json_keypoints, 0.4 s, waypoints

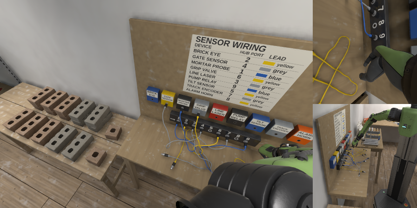R 42 -712 923, -39 -37 -85, 91 -30 -29, 15, tips 15 26 124, 15 68 125, 6 43 74, -10 40 66. Base. Head -34 46. Camera 117 -46 1674, 58 -39 -72, -56 -83 0
{"arm": {"points": [88.7, -668.4, 1024.8, 26.4, -707.2, 928.3, 57.9, -717.6, 918.3], "thumb": [15.3, 26.0, 124.1], "index": [15.5, 68.0, 125.0], "middle": [6.5, 43.1, 73.9], "ring": [-9.7, 40.0, 66.2]}, "base": [0.0, 0.0, 0.000], "head": [-0.599, 0.800]}

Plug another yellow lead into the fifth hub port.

{"arm": {"points": [58.9, -667.5, 1013.1, -18.0, -696.6, 923.9, 6.8, -720.0, 917.0], "index": [15.4, 67.8, 125.0], "middle": [6.4, 43.5, 73.8], "ring": [-9.9, 39.9, 65.4]}, "base": [0.0, 0.0, 0.001]}
